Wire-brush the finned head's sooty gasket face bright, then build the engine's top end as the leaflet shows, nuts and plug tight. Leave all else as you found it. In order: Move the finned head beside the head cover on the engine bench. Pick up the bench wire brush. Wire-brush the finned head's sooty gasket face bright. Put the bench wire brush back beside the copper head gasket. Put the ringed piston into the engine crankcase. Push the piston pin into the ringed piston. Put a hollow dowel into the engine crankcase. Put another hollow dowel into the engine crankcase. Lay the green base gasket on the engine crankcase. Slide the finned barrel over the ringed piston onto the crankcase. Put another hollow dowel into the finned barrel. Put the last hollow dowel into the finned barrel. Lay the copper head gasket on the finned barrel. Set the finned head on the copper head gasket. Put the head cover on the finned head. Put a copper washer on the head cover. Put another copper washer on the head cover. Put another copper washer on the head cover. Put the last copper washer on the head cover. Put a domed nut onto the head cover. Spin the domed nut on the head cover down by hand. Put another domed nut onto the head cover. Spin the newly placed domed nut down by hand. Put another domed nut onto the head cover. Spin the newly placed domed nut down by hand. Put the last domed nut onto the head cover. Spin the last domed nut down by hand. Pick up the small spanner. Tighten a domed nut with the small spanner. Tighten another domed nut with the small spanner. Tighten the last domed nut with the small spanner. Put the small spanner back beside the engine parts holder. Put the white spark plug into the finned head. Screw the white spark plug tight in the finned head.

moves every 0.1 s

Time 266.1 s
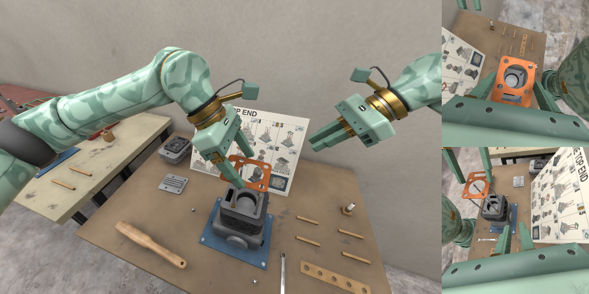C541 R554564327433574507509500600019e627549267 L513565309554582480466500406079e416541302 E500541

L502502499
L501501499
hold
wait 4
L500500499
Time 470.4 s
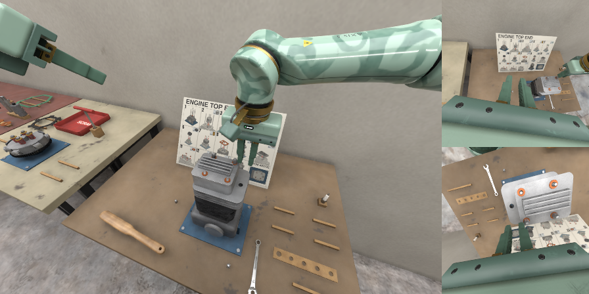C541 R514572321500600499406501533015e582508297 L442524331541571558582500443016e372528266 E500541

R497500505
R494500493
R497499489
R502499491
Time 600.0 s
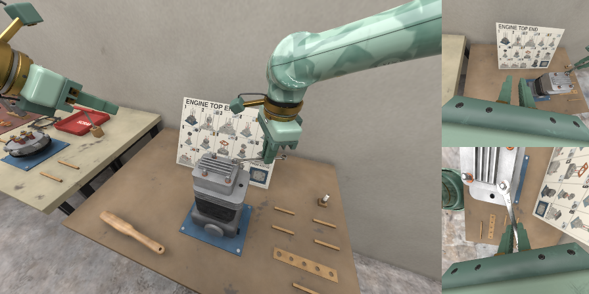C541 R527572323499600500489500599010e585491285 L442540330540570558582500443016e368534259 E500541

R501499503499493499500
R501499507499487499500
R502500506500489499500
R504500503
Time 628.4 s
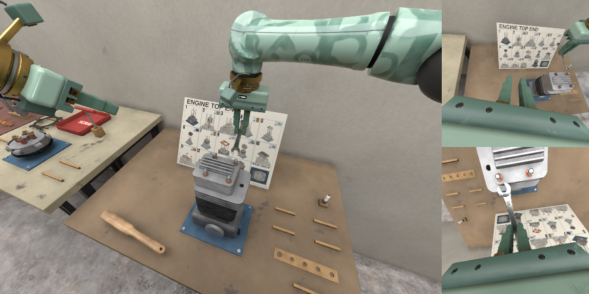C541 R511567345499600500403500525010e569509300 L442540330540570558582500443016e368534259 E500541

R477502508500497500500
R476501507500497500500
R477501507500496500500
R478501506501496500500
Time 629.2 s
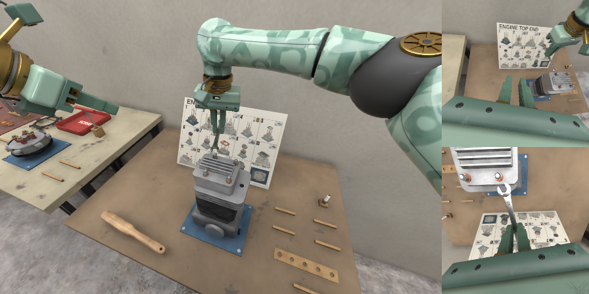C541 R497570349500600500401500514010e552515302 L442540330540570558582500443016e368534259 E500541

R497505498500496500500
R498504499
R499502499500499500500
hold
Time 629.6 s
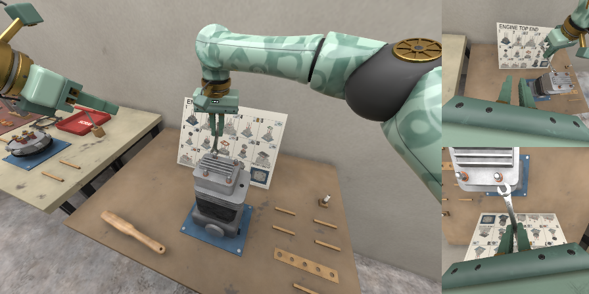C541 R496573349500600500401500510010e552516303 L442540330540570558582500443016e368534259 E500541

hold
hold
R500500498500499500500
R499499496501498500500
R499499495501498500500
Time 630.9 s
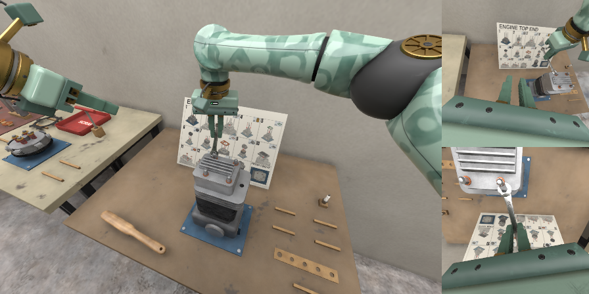C541 R495572347500600501400500507010e553515302 L442540330540570558582500443016e368534259 E500541

hold
hold
R500500499500499500500
R497500498499496500500
R496500498500495500500
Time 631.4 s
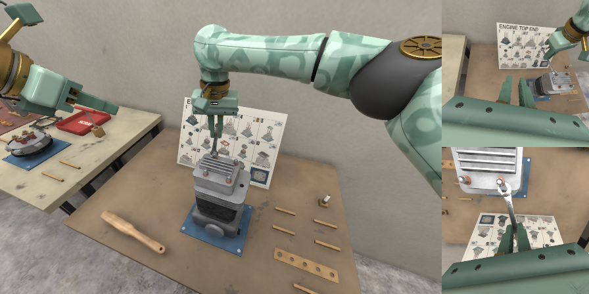C541 R495572347500600500400500505010e553516303 L442540330540570558582500443016e368534259 E500541

R498499498500496500500
R501499498500500500500
R504499498500504500500
R505499498500506500500
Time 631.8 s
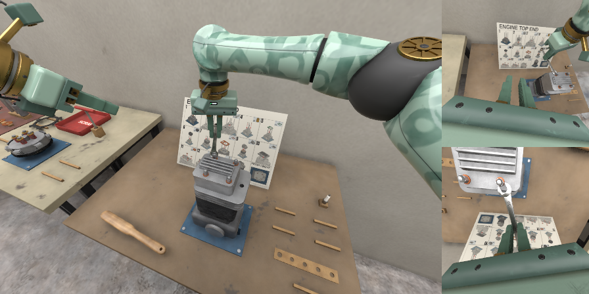C541 R495572346499600501400499505010e553516302 L442540330540570558582500443016e368534259 E500541

R506499498500506500500
R506500497499507500500
R506500497499507500500
R506499497500507500500
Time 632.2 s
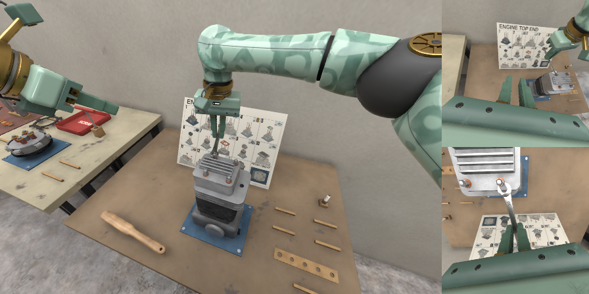C541 R497573346499600500401499514010e555515302 L442540330540570558582500443016e368534259 E500541

R507499496500508499500
R508499496500509499500
R509499495499510500500
R509499495499511500500
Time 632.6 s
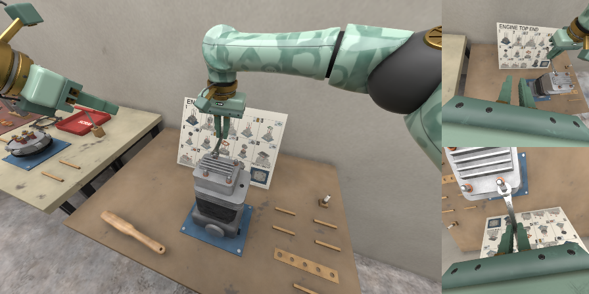C541 R500572346500600501404500526010e558513302 L442540330540570558582500443016e368534259 E500541

R509500494499511500500
R507499494500509500500
R504499495
R501499496499501500500
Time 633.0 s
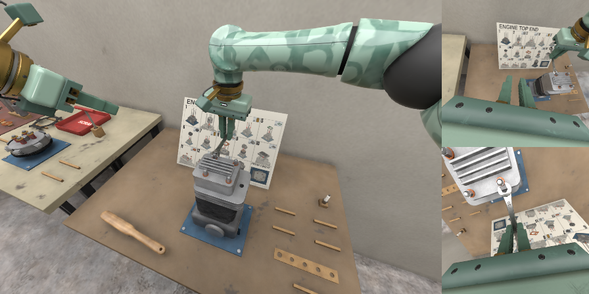C541 R503572345500600501409499541010e561511301 L442540330540570558582500443016e368534259 E500541

hold
hold
R502499496499502500500
R505499494499507500500
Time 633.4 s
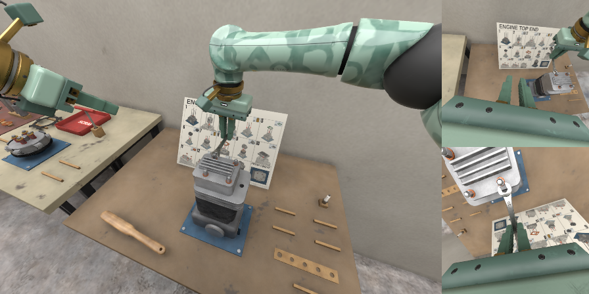C541 R503572345500600501410500543010e561511301 L442540330540570558582500443016e368534259 E500541

R508499492499511500500
R509499491499513500500
R508499490499514500500
R507500489499514500500
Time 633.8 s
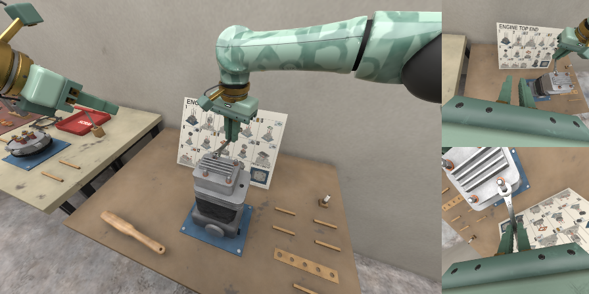C541 R507572343500600501419500559010e565508300 L442540330540570558582500443016e368534259 E500541

R507500489499513500500
R506499488499513501500
R506499487499513501500
R505499487499513500500
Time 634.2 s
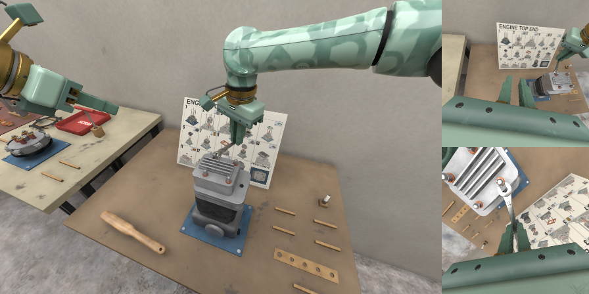C541 R510573340500600501432499573010e569505298 L442540330540570558582500443016e368534259 E500541

R504499486499513500500
R503499486499513501500
R502499488499511501500
R499499491
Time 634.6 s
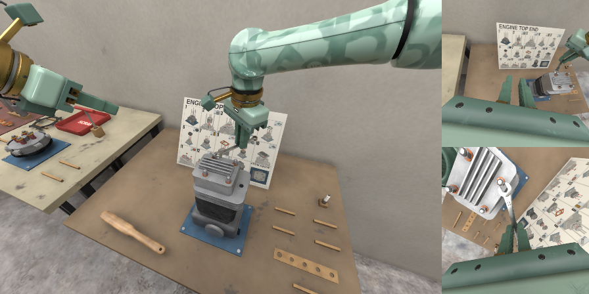C541 R513572336501600502450499586010e571501296 L442540330540571558582500443016e367534259 E500541

hold
R497499495498499501500
hold
hold
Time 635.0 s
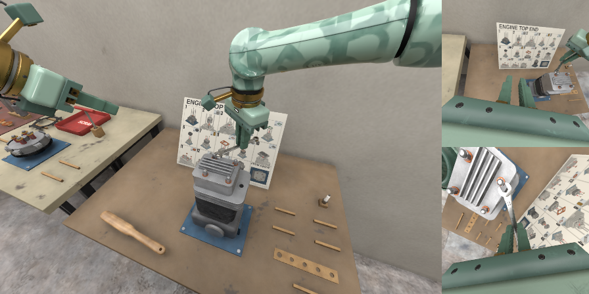C541 R513572336501600501451500587010e571501296 L442540330540571558582500443016e367534259 E500541

R499499497
R500499501498496502500
R495498510498484502500
R490497517499473501500
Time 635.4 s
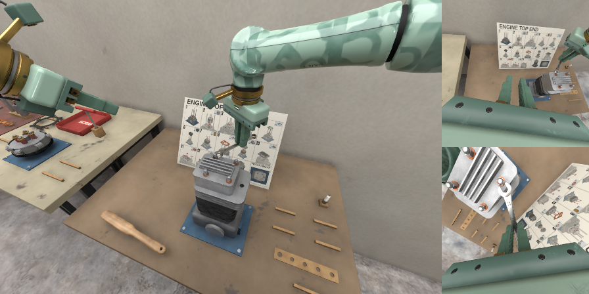C541 R512572338500600500443500582010e571503297 L442540330540570558582500443016e368534259 E500541

R486498518500471500500
R484499514500474500500
R483499511500476500500
R483499509501477500500
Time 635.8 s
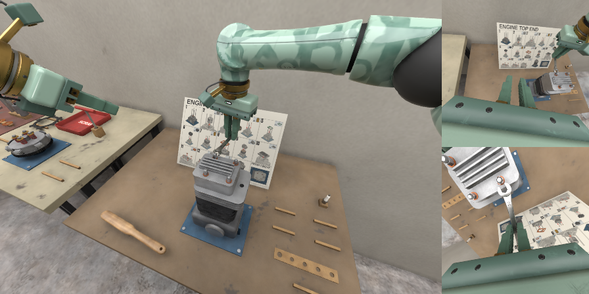C541 R505572345499600498414500550010e564510301 L442540330540570558582500443016e368534259 E500541

R482499507501477500500
R481499505501476500500
R480499503501475500500
R480499500500476500500
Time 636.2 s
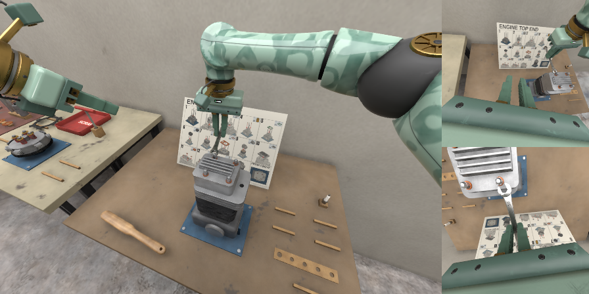C541 R497572347499600499401499517010e556515302 L442540330540570558582500443016e368534259 E500541

R485499499500482500500
R492499498500489500500
R497499499
R500500499500499500500
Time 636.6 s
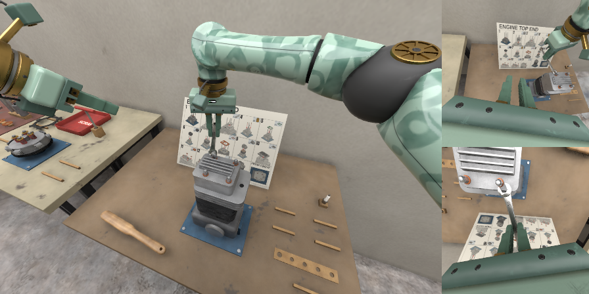C541 R494572347499600499400499503010e551517303 L442540330540570558582500443016e368534259 E500541

R500500499
hold
hold
R500499499501499500500
R499499500501496499500
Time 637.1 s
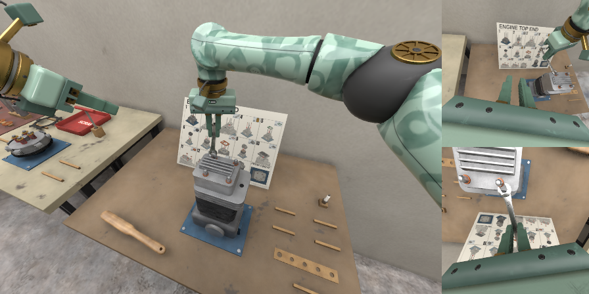C541 R494572347499600500400499501010e551517303 L442540330540570558582500443016e368534259 E500541

R498499500501495499500
R496499500501494500500
R497499499500495500500
R499499497
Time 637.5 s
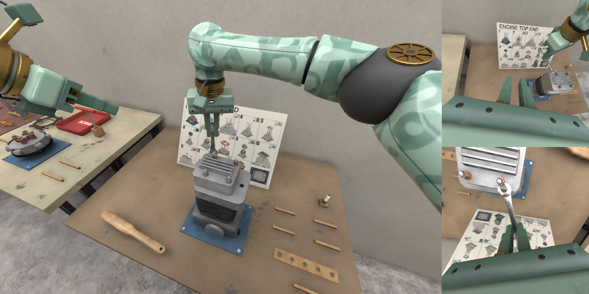C541 R492572347500600500400500494010e550517303 L442540330540570558582500443016e368534259 E500541

R501499495
R502499495
R502500494
R500499499
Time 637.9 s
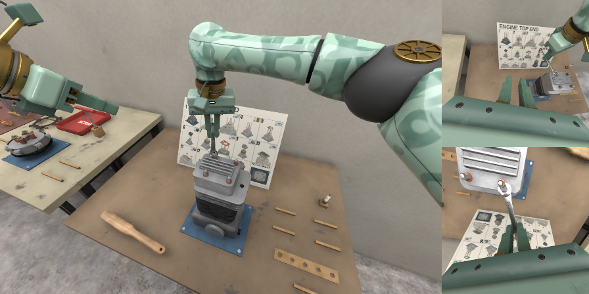C542 R493572346500600501400500494010e552516302 L442540330540570558582500443016e368534259 E500541

hold
hold
R500500499
hold
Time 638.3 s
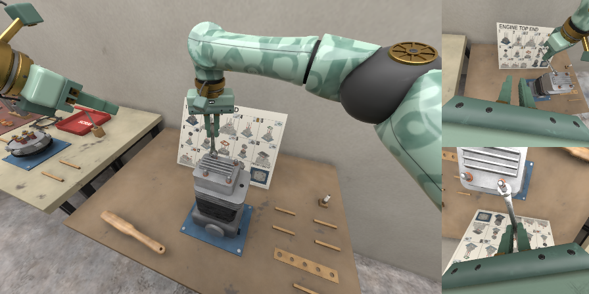C541 R493571346500600500400500494010e551517303 L442540330540570558582500443016e368534259 E500541

hold
R499500499501498500500
R497500498500496500500
R497499498500495500500
R498499498
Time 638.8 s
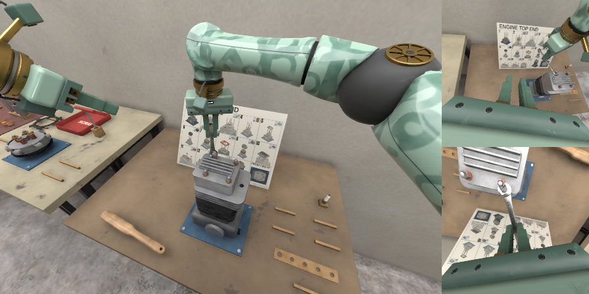C541 R492572346500600500401500489010e550517303 L442540330540570558582500443016e368534259 E500541

R501499498500500500500
R503499499500504500500
R505499499500506500500
R506499498500507500500
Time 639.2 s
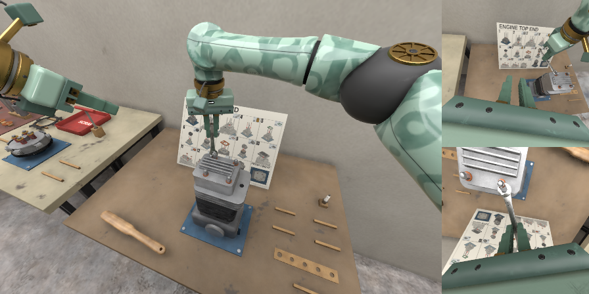C541 R492572346500600501400500493010e551517303 L442540330540570558582500443016e368534259 E500541

R506500498499507500500
R506500498499507500500
R506499498500507500500
R507499497500508500500
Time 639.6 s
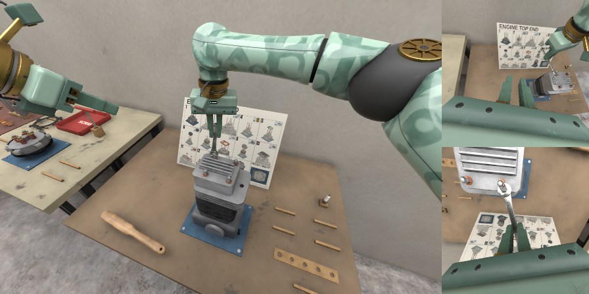C541 R495572346500600501400500504010e553516303 L442540330540570558582500443016e368534259 E500541

R508499497499510500500
R509499497499511500500
R509499496500511500500
R509499495500511500500
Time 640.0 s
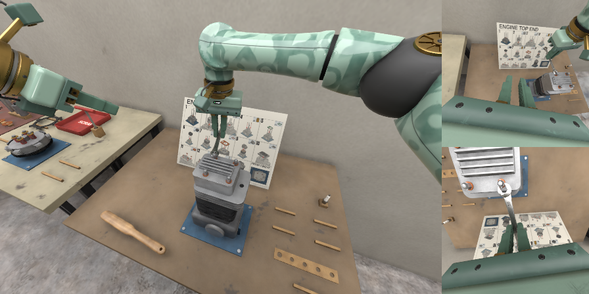C541 R498572346500600501402500520010e557514302 L442540330540570558582500443016e368534259 E500541

R508499495499509500500
hold
R501499497499501499500
hold
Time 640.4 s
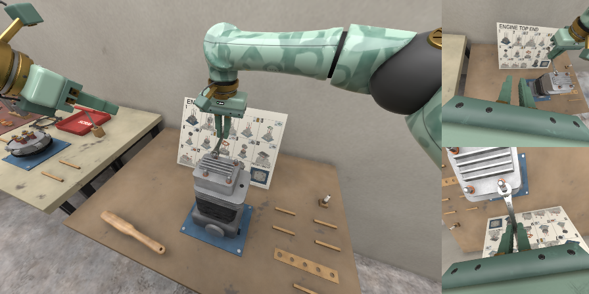C541 R500572345500600501404500529010e558513302 L442540330540570558582500443016e368534259 E500541

R500499497
R502499496499502500500
R506499495499507501500
R509499494499512501500
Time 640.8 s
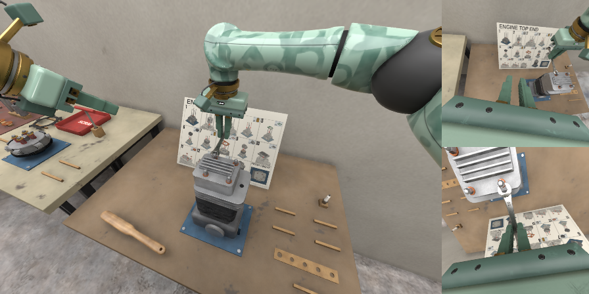C541 R501572345500600500406500533010e560513302 L442540330540570558582500443016e368534259 E500541

R510499492499514500500
R509499491499514499500
R509499490499513500500
R508499490499513500500
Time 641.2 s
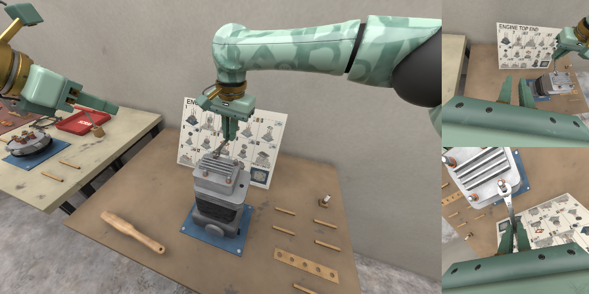C541 R505572343500600500415500553010e564510300 L442540330540570558582500443016e368534259 E500541

R508499489499513500500
R507499488499513500500
R507499488499513500500
R506499487499513500500
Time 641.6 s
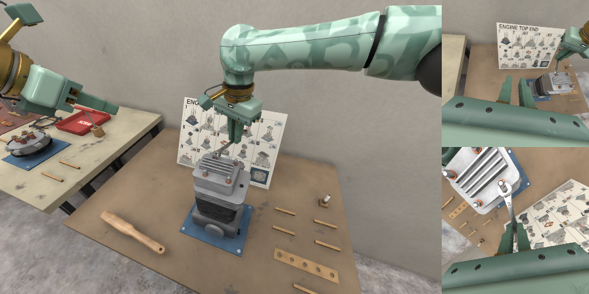C542 R509572340501600501428500569010e568506299 L442540330540570558582500443016e368534259 E500541

R505499487498513501500
R504499488498510501500
hold
R499498494499500500500
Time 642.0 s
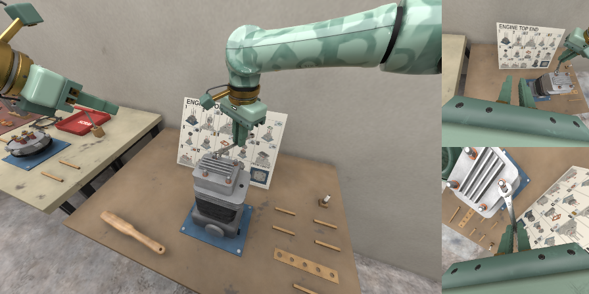C541 R511572338501600500440500580010e570504297 L442540330540570558582500443016e368534259 E500541

hold
hold
R499499497
R501499499
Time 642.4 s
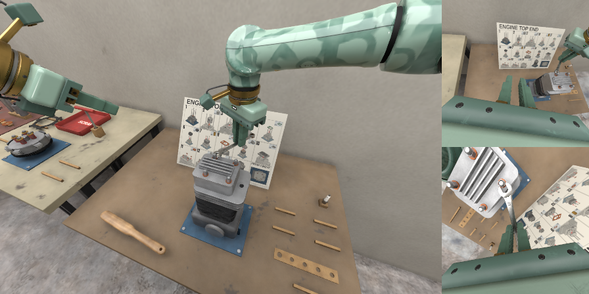C541 R511572338501600500440501580010e570504297 L442540330540570558582500443016e368534259 E500541

hold
hold
hold
R504499502
R504498506500497501500
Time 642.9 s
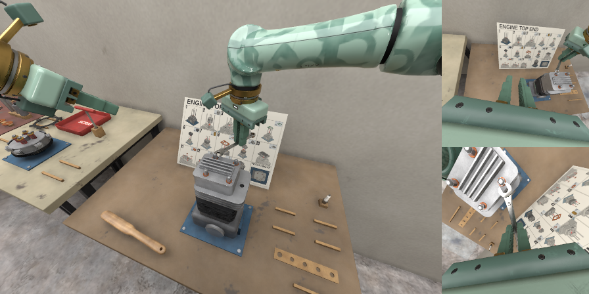C541 R512572339501600500439501579010e570504298 L442540330540570558582500443016e368534259 E500541

R497499512500486501500
R488499517500474500500
R481500517500469500500
R479499513500471500500
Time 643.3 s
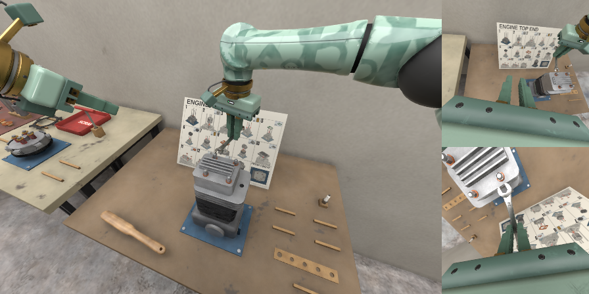C541 R507572345500600499415500553010e565510301 L442540330540570558582500443016e368534259 E500541

R479499509501472500500
R478499506501472500500
R477500504501471500500
R477499503501472500500
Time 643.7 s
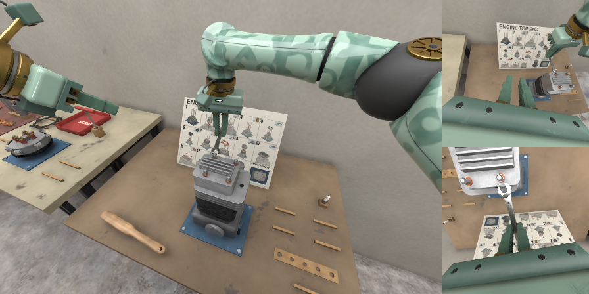C541 R497572348499600499401499514010e555516303 L442540330540570558582500443016e368534259 E500541

R477499500500472500500
R477499497500472500500
R477499495501472500500
R478499493501472500500
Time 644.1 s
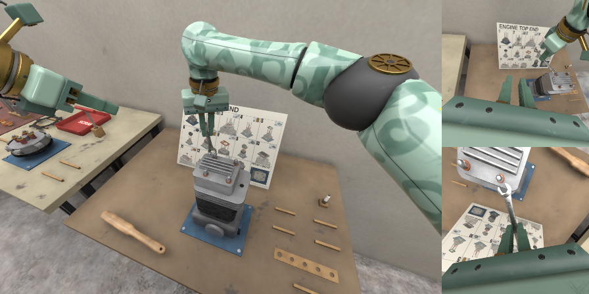C541 R488572347499600500404499473010e546520303 L442540330540570558582500443016e368534259 E500541

R478499490500472500500
R480500488500472500500
R483500485500473500500
R486499484501474500500
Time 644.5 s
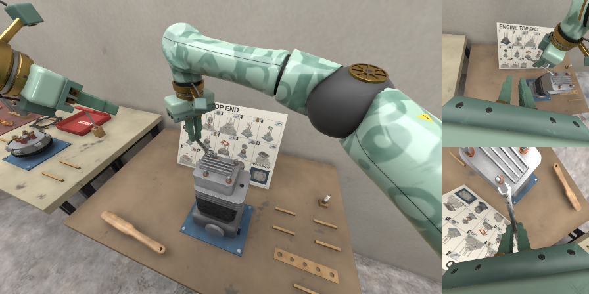C541 R480572342499600499422499437010e541522302 L442540330540570558582500443016e368534259 E500541

R491498488501481500500
R496499492500489500500
hold
R500500499
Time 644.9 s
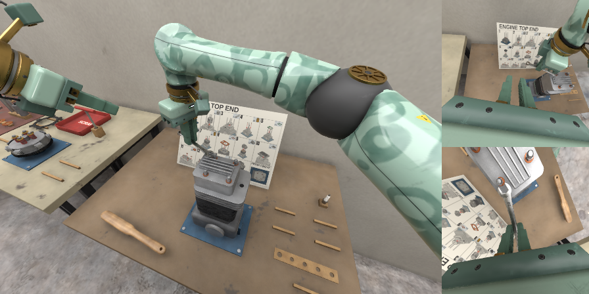C541 R478571339499600500432499426010e540523302 L442540330540570558582500443016e368534259 E500541

hold
hold
R501500500500501500500
R503501501500503499500
R504501501
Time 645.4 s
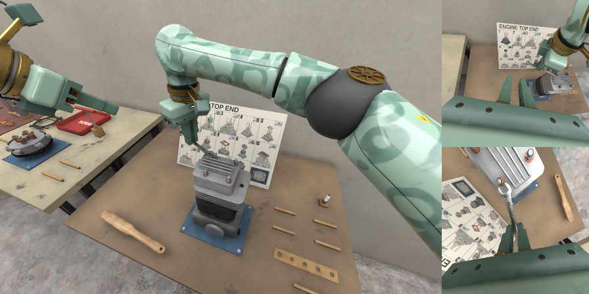C541 R478572339499600500430499428010e540523302 L442540330540570558582500443016e368534259 E500541

R503500500500502499500
R504500498
R504499497
R506499497
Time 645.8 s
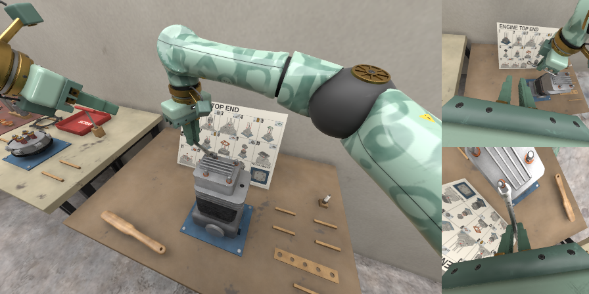C541 R479572339500600500429500429010e542523302 L442540330540570558582500443016e368534259 E500541

R501499499
hold
hold
R501500500
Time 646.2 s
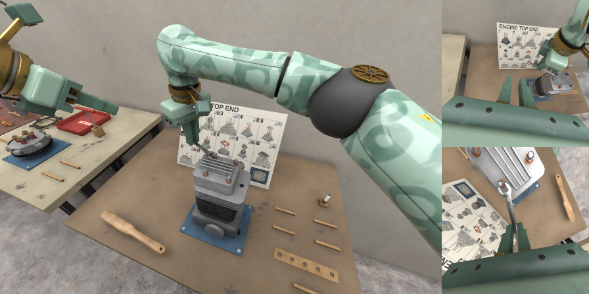C541 R479572339500600499429500429010e541523302 L442540330540570558582500443016e368534259 E500541

hold
hold
hold
R504499502500504500500
R507499505501510500500
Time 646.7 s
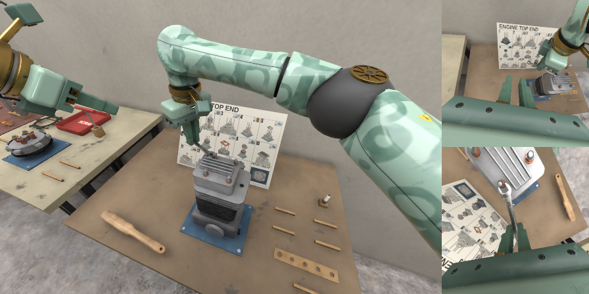C541 R479572339500600499429500430010e541523302 L442540330540570558582500443016e368534259 E500541

R510499506501513500500
R510500506500514500500
R510500504500514500500
R511499503500514499500
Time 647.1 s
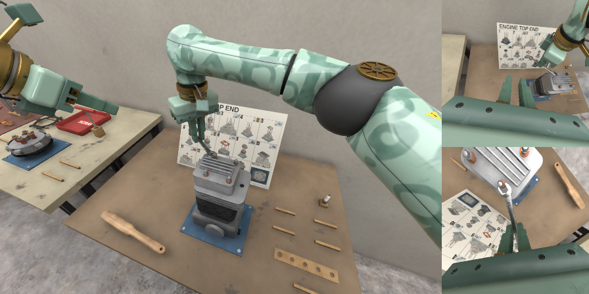C541 R483572342500600499415499447010e544522303 L442540330540570558582500443016e368534259 E500541

R512499502500514499500
R512499502500513500500
R512499501500513500500
R512499500499514499500
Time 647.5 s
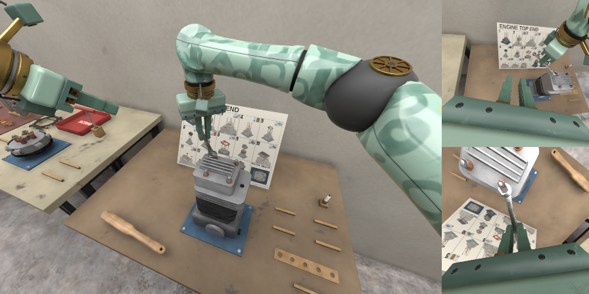C541 R487572344499600500406500467010e547520303 L442540330540570558582500443016e368534259 E500541

R512499499499513499500
R512499498499513499500
R513499497499513500500
R512499497499512500500
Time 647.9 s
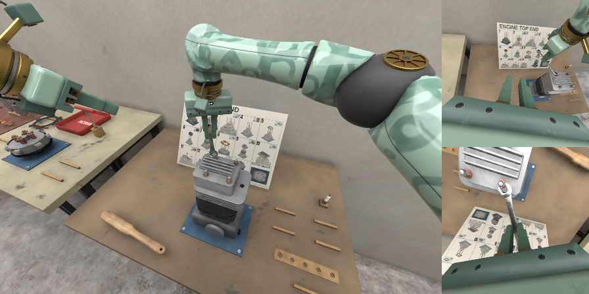C542 R492572345500600500401500487010e551519303 L442540330540570558582500443016e368534259 E500541

R509499496499508499500
hold
hold
hold
hold
